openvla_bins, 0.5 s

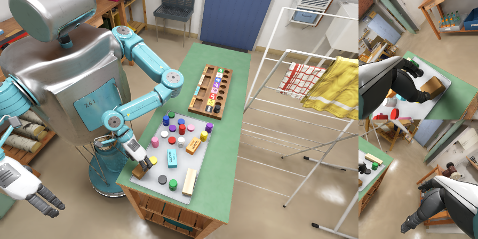R -341 188 458, -5 63 78, 81 48 -34, 96, tips 15 -12 123, 21 106 124, 4 106 125. L -166 181 749, -4 62 78, -83 -46 32, 54, tips 15 -12 125, 24 -81 126, 6 -82 125. Base. Camera 797, 4 -63 -78

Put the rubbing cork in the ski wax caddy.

128 128 128 128 128 128 255 128 128 128 128 128 128 128 128 128 128 133 133 128 129 129 143 128 128 128 128 128 128 128 128 128 128 128 128
